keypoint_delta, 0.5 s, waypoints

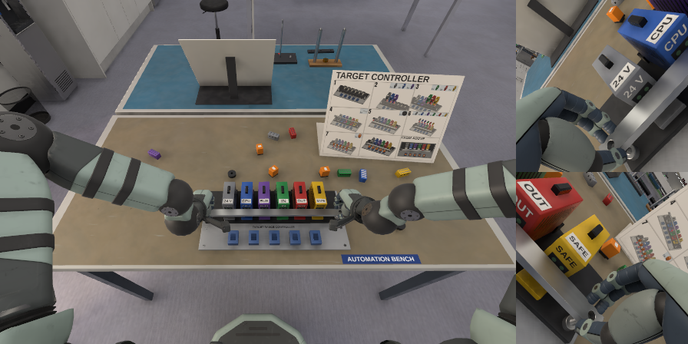R 242 612 323, 0 100 5, 1 -5 100, 15, tips 14 23 104, 21 50 105, 6 50 105, -8 36 47. L -144 611 321, 0 100 6, 0 6 -100, 15, tips 12 -23 104, 19 -51 105, 4 -50 105, -8 -37 47. Base. Head 0 53. Camera 1493, 0 80 60, 100 0 0

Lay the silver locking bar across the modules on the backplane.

R500509500499500514499501486t504521493i497490496m499491496r500500500 L500509500499499515499501486t504481494i499508497m501512495r500500500 B500500500
